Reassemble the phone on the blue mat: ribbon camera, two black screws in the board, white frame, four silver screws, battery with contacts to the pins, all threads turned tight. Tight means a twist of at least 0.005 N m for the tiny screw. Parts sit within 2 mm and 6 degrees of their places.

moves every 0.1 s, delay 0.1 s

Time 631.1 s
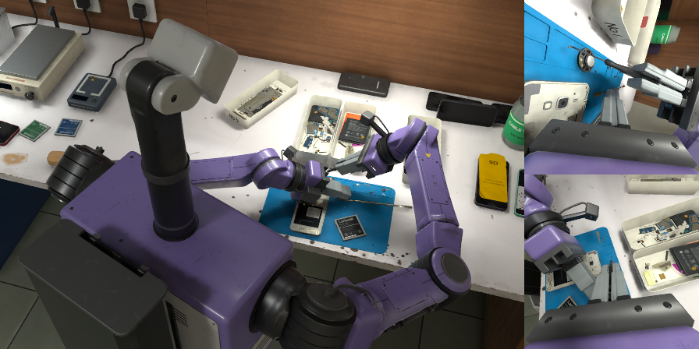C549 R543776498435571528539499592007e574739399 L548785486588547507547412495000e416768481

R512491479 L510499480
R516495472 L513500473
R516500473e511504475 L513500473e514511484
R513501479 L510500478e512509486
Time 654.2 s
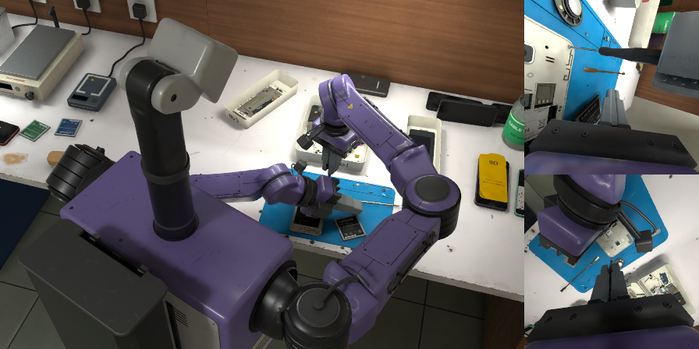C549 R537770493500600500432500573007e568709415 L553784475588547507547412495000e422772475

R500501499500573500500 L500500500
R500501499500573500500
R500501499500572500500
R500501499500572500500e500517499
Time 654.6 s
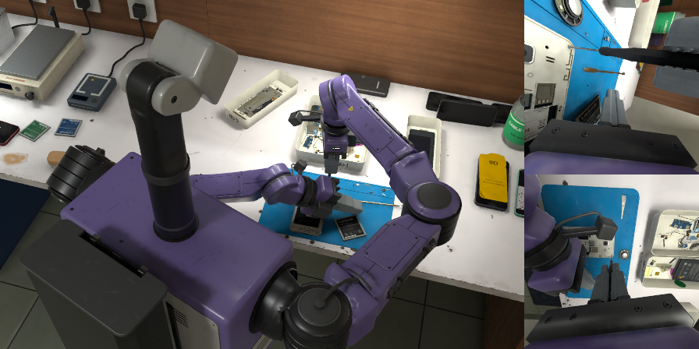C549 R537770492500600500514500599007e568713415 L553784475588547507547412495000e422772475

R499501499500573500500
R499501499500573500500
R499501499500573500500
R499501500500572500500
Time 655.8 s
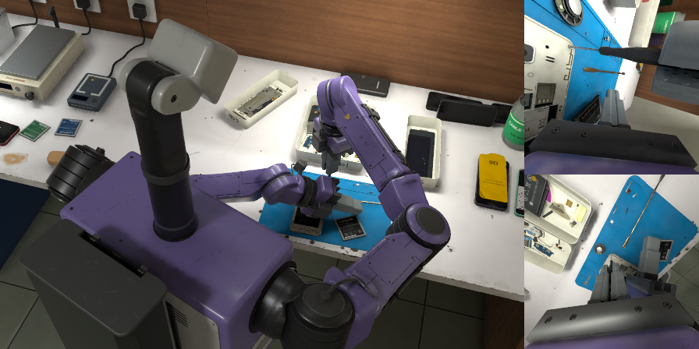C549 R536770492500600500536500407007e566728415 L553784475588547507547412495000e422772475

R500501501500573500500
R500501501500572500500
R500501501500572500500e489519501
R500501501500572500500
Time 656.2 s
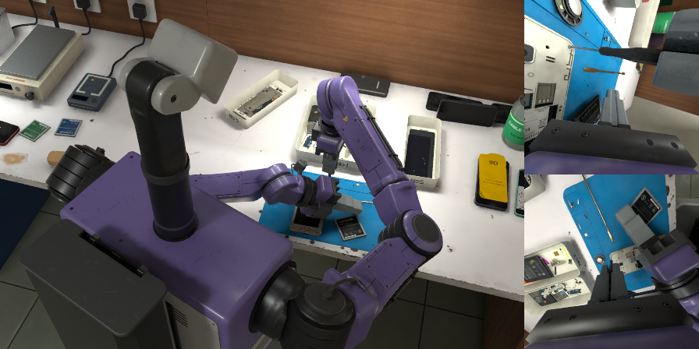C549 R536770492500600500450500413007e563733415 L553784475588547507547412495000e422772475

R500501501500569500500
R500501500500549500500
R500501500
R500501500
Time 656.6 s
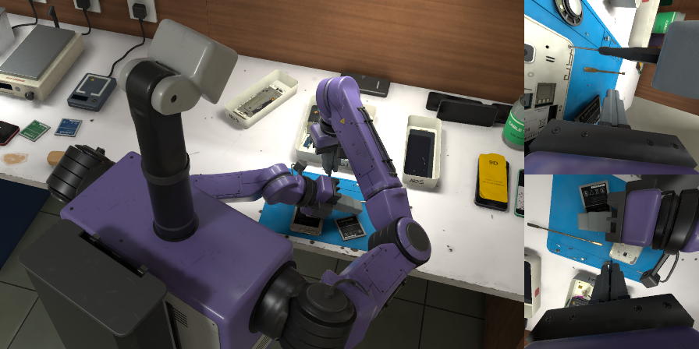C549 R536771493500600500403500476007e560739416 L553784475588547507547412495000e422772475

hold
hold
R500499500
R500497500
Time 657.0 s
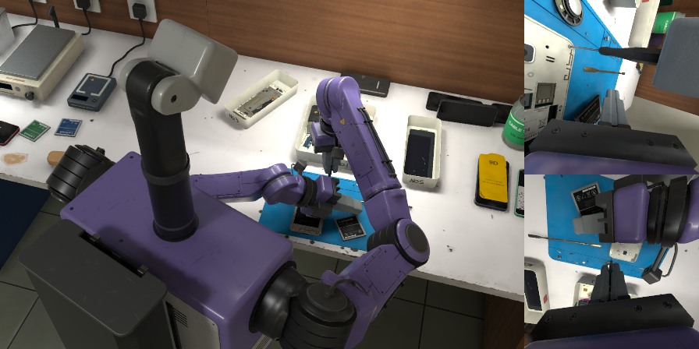C549 R536771493500600500402500482007e559739416 L553784475588547507547412495000e422772475

R500496500500494500500
R500496500500486500500
R499498500500466500500
R500499500500448500500
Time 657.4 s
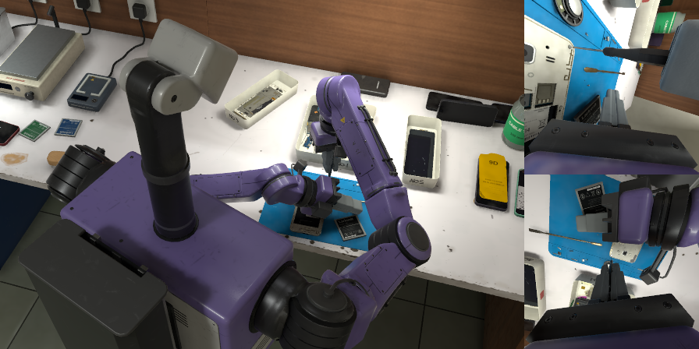C549 R536770493500600500404500472007e560738416 L553784475588547507547412495000e422772475

R500499499500435500500
R500500499500431501500
R499500499500429501500
R500500499500429500500
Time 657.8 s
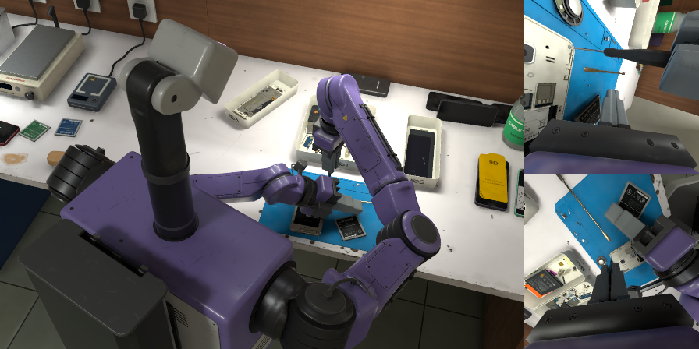C549 R536769492500600500450500414007e563734415 L553784475588547507547412495000e422772475

R500499499501429500500e507486499
R500499499500430500500
R500499499500430501500
R500500499500429500500
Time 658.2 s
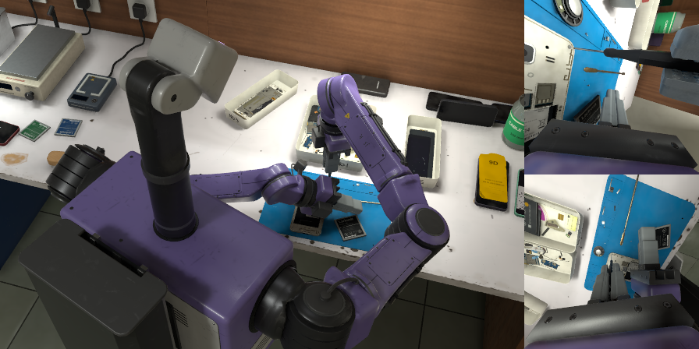C549 R536769492500600500533500406007e566728415 L553784475588547507547412495000e422772475

R501500499500429500500
R501500499500429500500e504488499
R501499500500430501500
R501500500500430501500
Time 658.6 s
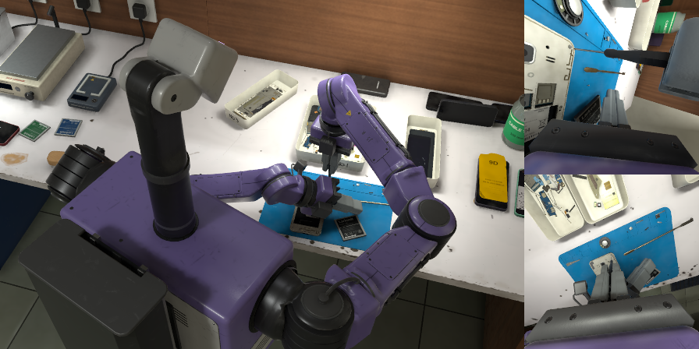C549 R536769492500600500593500463007e568722415 L553784475588547507547412495000e422772475

R501499500500430500500
R501500500501429500500
R500499500500429500500
R500500501500429501500
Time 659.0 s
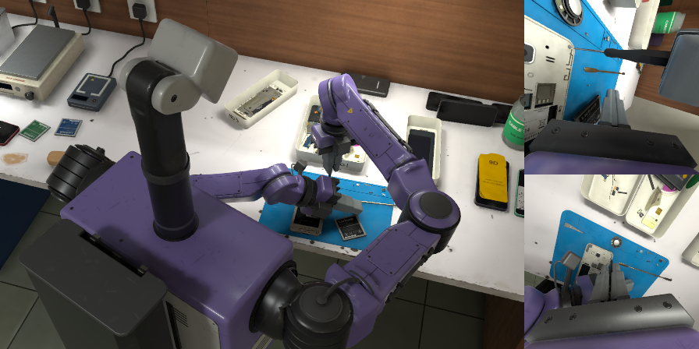C549 R537769492500600500589500546007e568718414 L553784475588547507547412495000e422772475

R501499501500429500500e500488501
R501500501500429500500
R500500500500429500500
R500500501500430500500
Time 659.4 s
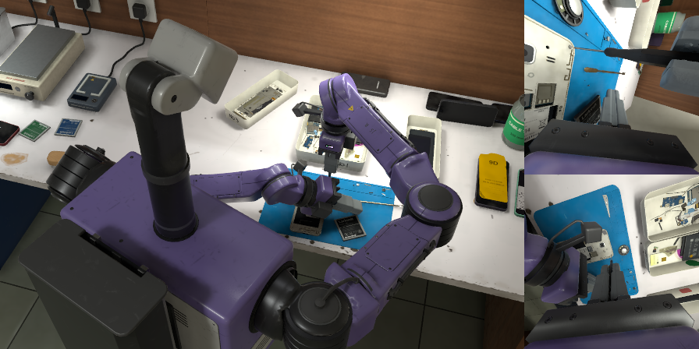C549 R537769492500600500522500597007e569713414 L553784475588547507547412495000e422772475

R499500501500430500500
R500501501500433500500e499494501
R500502500500453500500
R500503500500480500500
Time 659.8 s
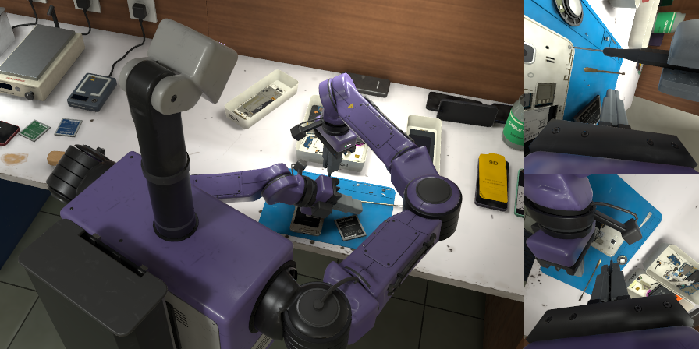C549 R537770493500600500443500582007e568709415 L553784475588547507547412495000e422772475

R500503500500518500500
R500503499500547500500
R500502499500565500500
R500502499500571500500
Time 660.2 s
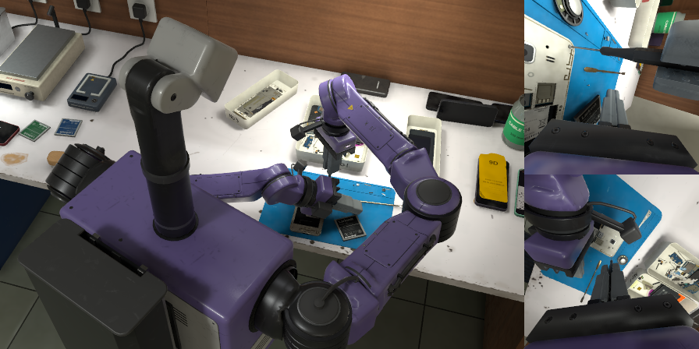C549 R537770492500600500463500593007e568710415 L553784475588547507547412495000e422772475

R500502499500573501500
R500502499500574501500e501515499
R499502499500574500500
R499502499500574500500
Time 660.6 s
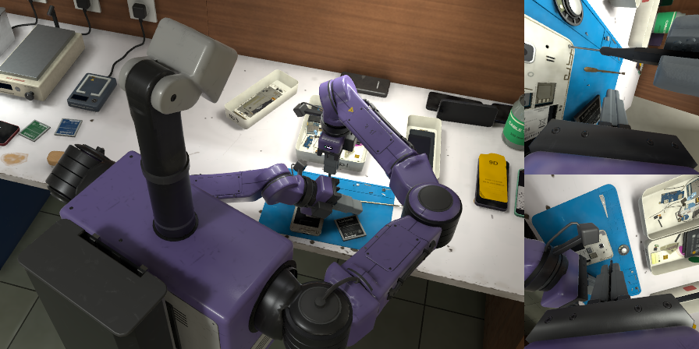C549 R537770492500600500548500588007e569713414 L553784475588547507547412495000e422772475

R499502499500574500500e499517499
R499502500500574501500
R499502500500574501500
R499502500500574500500
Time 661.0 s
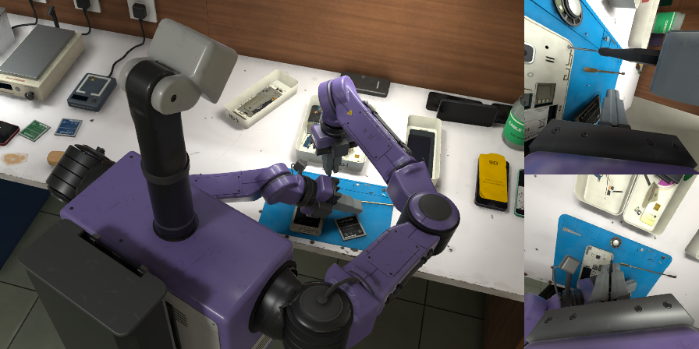C549 R537771492500600500598500518007e568719414 L553784475588547507547412495000e422772475

R499501500500573500500
R499501500500573500500e495519501
R499502500500573500500
R499502500500574500500
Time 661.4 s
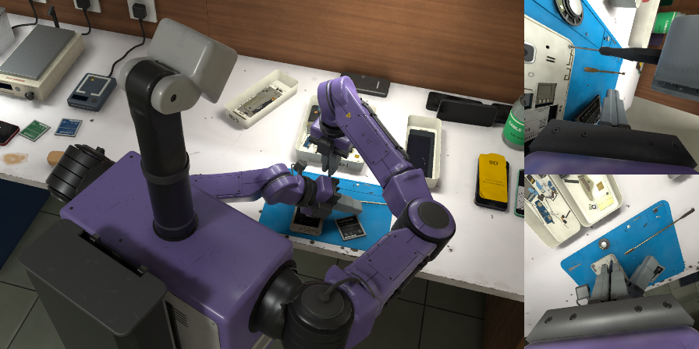C549 R536771492500600500576500435007e567724414 L553784475588547507547412495000e422772475

R500502501500574501500
R500503501500573501500
R500503501500573501500
R500503501500573500500
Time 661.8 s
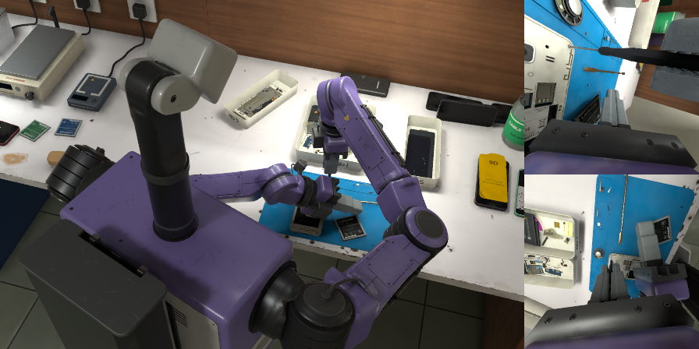C549 R536771492500600500498500400007e565730415 L553784475588547507547412494000e422772475

R501503501500574501500
R501503501500574501500
R501503501500574501500e488520501
R501503501500573500500
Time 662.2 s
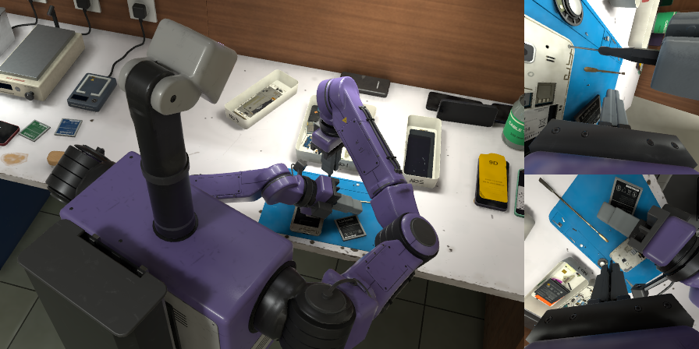C549 R536771493500600500421500438007e563735415 L553784475588547507547412494000e422772475

R501503500500573500500
R501503500500569500500
R501503500500549501500
R501503500500526501500
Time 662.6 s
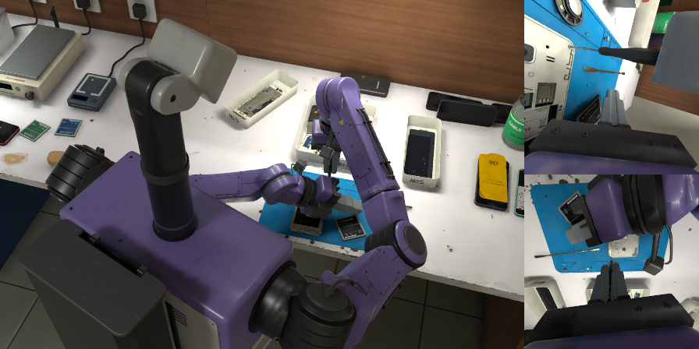C549 R536771493501600500402500519007e559741416 L553784475588547507547412495000e422772475

hold
hold
hold
R500500500
R500497500500498500500
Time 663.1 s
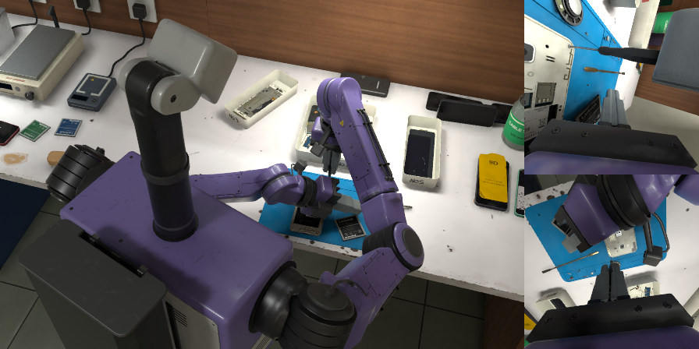C549 R537771493500600500405500532007e557742416 L553784475588547507547412494000e422772475

R500496500500494500500
R500496500500486500500
R500497500500467500500
R499499500500448500500
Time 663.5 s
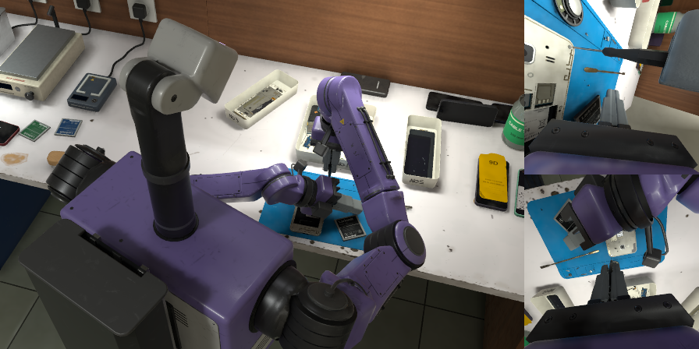C549 R537770493500600500402500522007e558741416 L553784475588547507547412495000e422772475

R499499500500435500500
R499499500500430500500
R500499499500430500500
R499500499500429500500
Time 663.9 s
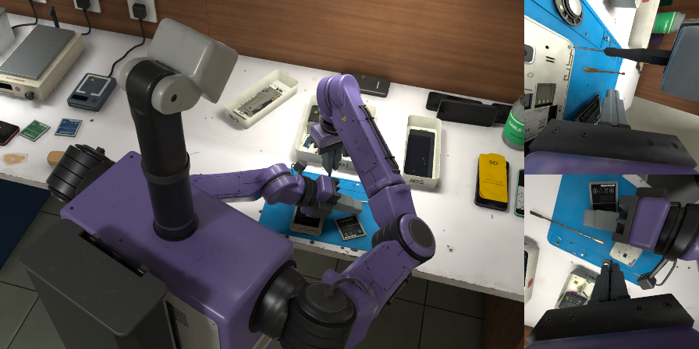C549 R536769493500600500415500448007e561736416 L553784475588547507547412495000e422772475

R499500499500430500500e508487498
R499500499500430500500
R500500499500430500500
R500500499500429501500
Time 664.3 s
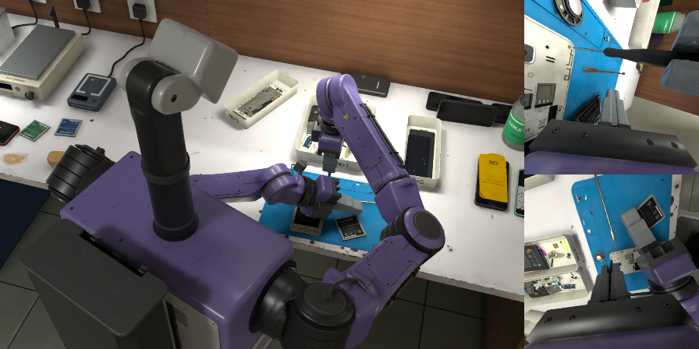C549 R536769492500600500483500401007e564731415 L553784475588547507547412495000e422772475

R501499499500429501500
R500499499500429501500
R501499499500430500500e505487498
R501500500500430500500
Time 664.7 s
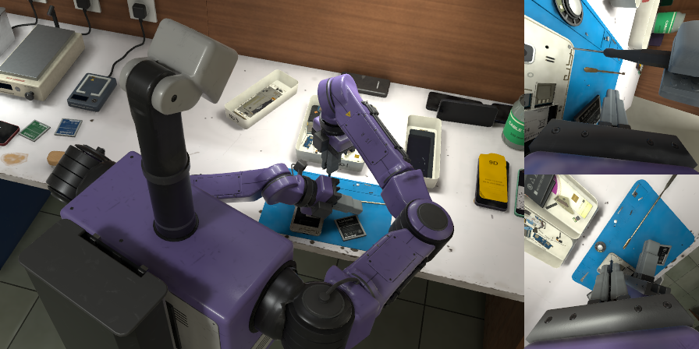C549 R536769492500600500564500423007e567725415 L553784475588547507547412495000e422772475

R501500500501430500500
R501500500500429500500
R501500499500429500500
R501499500500429500500
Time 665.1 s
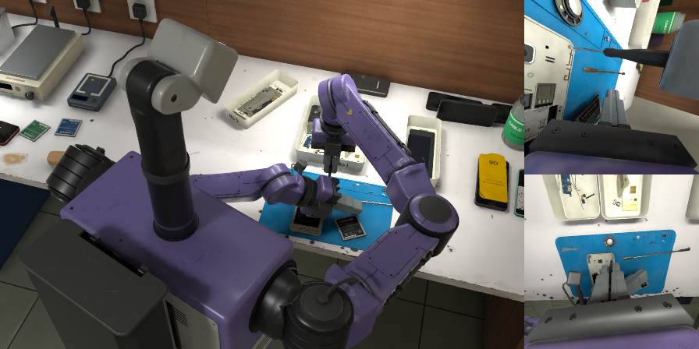C549 R537769492500600500600500498007e568720414 L553784475588547507547412495000e422772475

R501500500500430501500e502490499
R500500500500430501500
R501500501500430500500
R500499501500429500500
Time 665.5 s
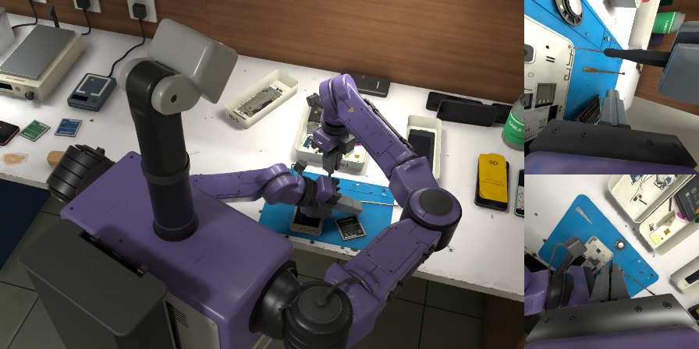C549 R537770492500600500567500574007e569716414 L553784475588547507547412495000e422772475

R500499501500429500500
R500500500500429500500
R500501501500430500500e499493501
R500501501500434500500
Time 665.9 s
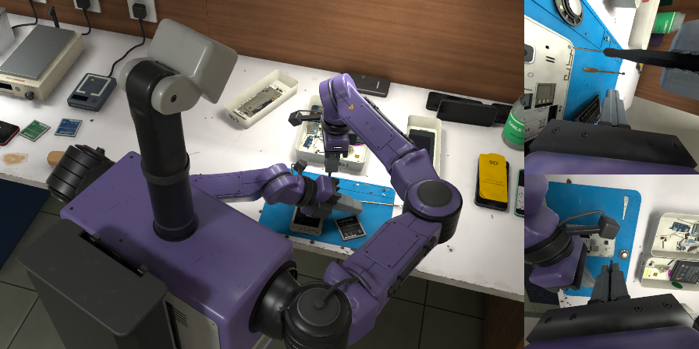C549 R537769492500600500488500599007e569711415 L553784475588547507547412495000e422772475

R499503500500453500500
R499503500500480500500
R500503499500517500500
R500502500500547500500
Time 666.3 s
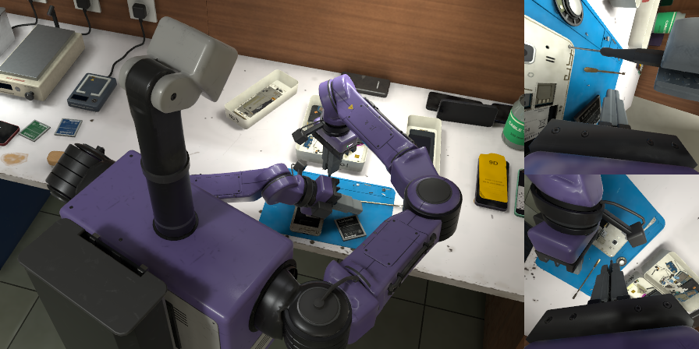C549 R537770492500600500442500582007e568709415 L553784475588547507547412495000e422772475

R500502499500566500500
R500501499500572500500
R500501499500573500500e501516498
R500501499500573500500
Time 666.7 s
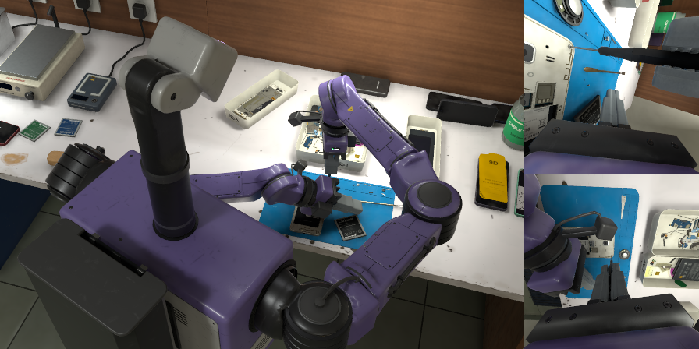C549 R537771492500600500514500599007e569712415 L553784475588547507547412495000e422772475

R500501499500573500500
R500501499500573500500
R500501499500573500500
R499501499500573500500
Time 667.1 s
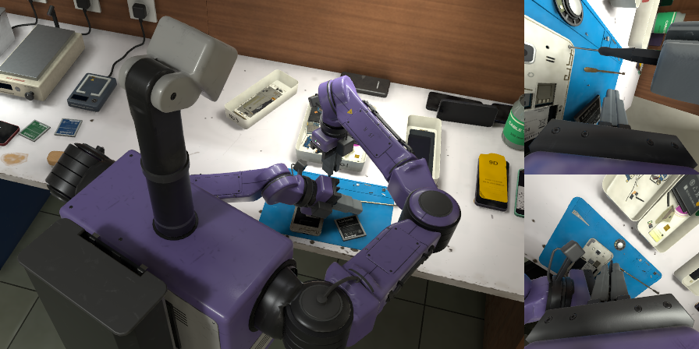C549 R537771492500600500586500552007e569717414 L553784475588547507547412495000e422771475

R499501500500573500500
R499501500500573500500e497518500
R499501500500573500500
R499502500500573501500
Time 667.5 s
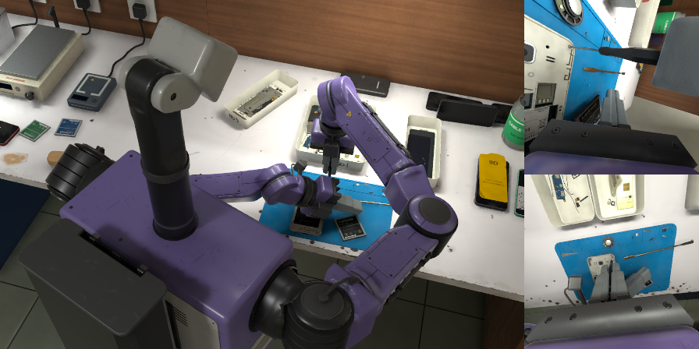C549 R536771492500600500594500466007e568721414 L553784475588547507547412495000e422772475

R499502501500573501500
R500503501500573501500
R500503501500573500500
R500504501500573500500
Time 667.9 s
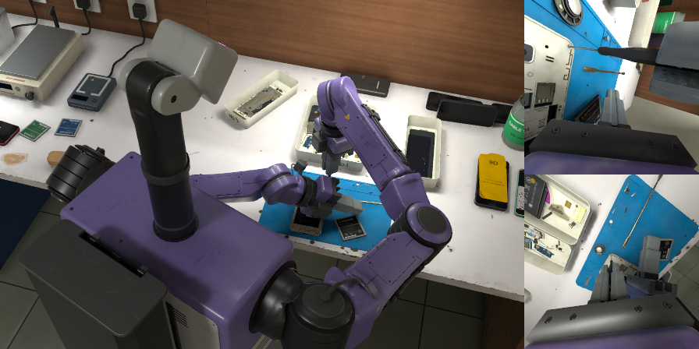C549 R536771492500600500533500406007e566727415 L553784475588547507547412494000e422772475

R500505501500573500500e491521501
R500505501500573501500e489522502
R501505501500573501500
R501505501500573501500
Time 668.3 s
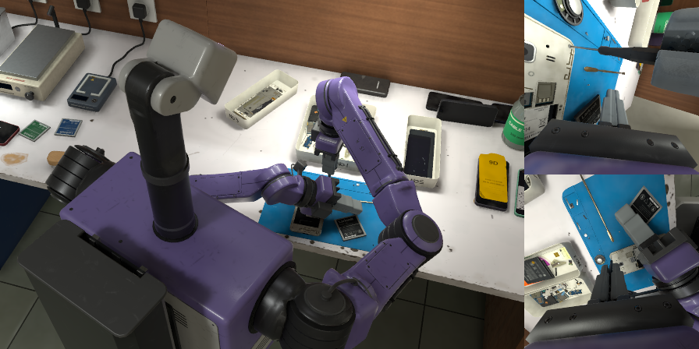C549 R536771492501600500448501414007e564733415 L553784475588547507547412494000e422772475

R501505501500573501500
R501505501500573501500
R501505500500573501500
R501505500500569500500
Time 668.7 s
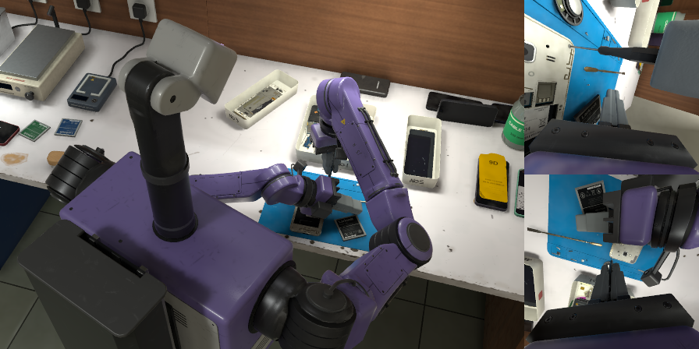C549 R536771493500600500401500486007e560738415 L553784475588547507547412494000e422772475

R501505500500549500500
hold
hold
hold
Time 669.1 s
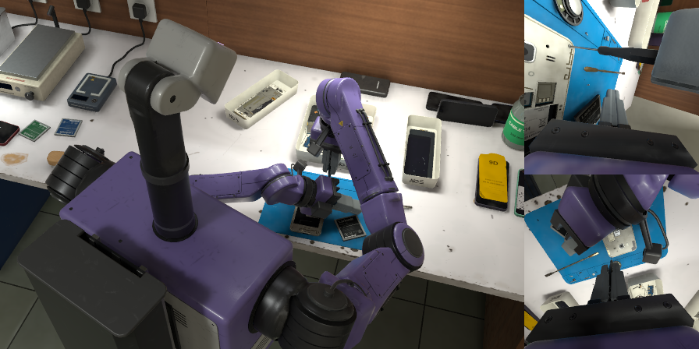C549 R537771492500600500408500539007e558742415 L553784475588547507547412494000e422772475

hold
R500501500
R500497500
R500496500500494500500
R500495500500486500500
R500496500500466500500
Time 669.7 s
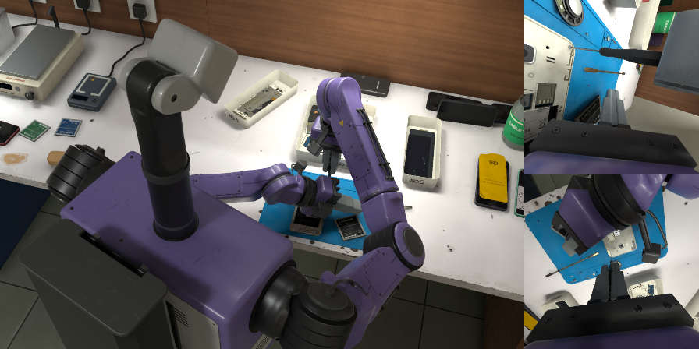C549 R537770493500600500408500538007e558742416 L553785475588547507547412495000e422772475

R500498500500447500500
R499500500500433500500
R499500500500429500500
R499499500500429500500e508486500
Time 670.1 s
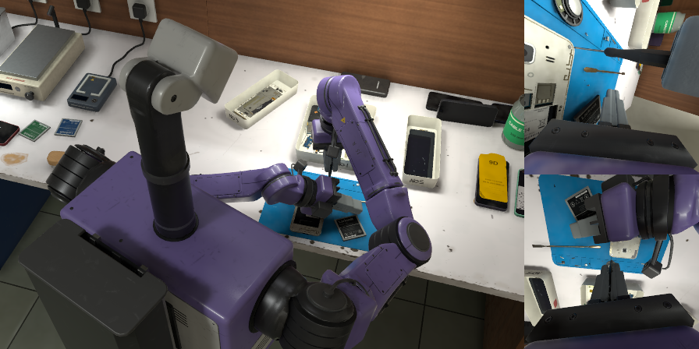C549 R537769493500600500401500485007e561738415 L553784475588547507547412495000e422772475

R499499500500429500500
R500500499500429500500
R500500499500428500500
R499500499500428500500
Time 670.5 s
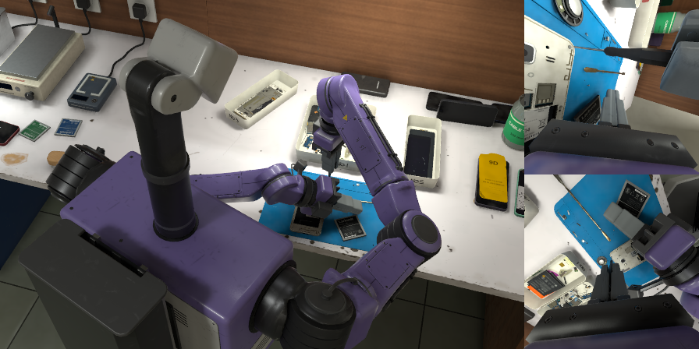C549 R536769493500600500447500415007e564732415 L553784475588547507547412495000e422772475

R500500499500428500500
R500500499500429500500
R501500499500429500500e506486498
R501499499500429500500
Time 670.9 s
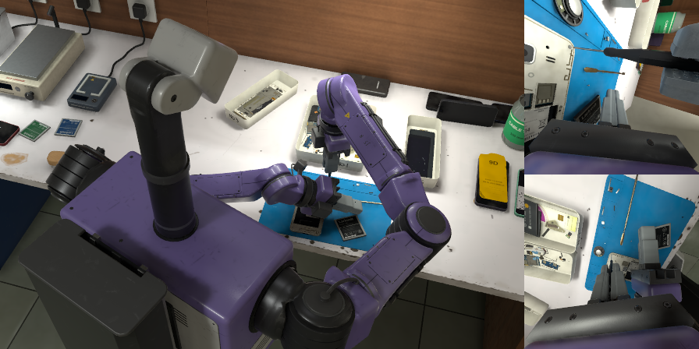C549 R536770492500600500532500405007e566726415 L553784475588547507547412495000e422772475

R501499499500428500500
R500499500500428500500
R500500500500428500500e502486501
R501500500500429500500
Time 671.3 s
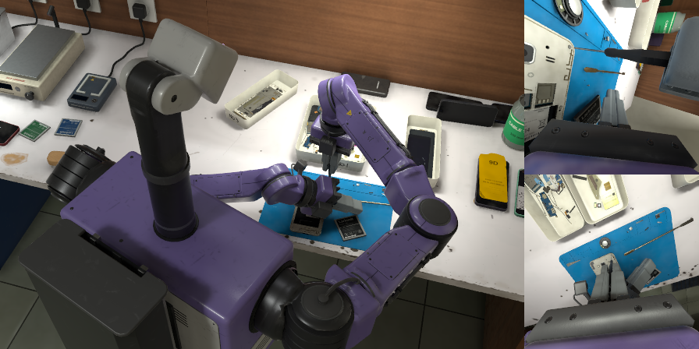C549 R536769492500600500593500463007e568721414 L553784475588547507547412495000e422772475

R501500500500429501500
R501500500500428500500
R501500500500428500500e501488500
R501499500500428500500
